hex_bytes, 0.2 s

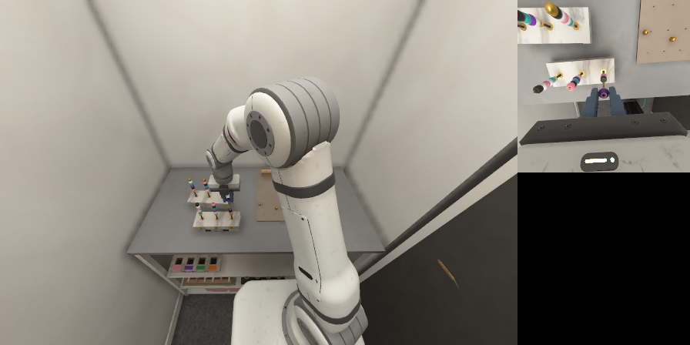R -126 570 442, 0 100 0, 100 0 3, 18. Base. Camera 1617, 0 69 72, 100 0 0

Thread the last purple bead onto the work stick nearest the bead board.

8017FF864800800800DA2800800800
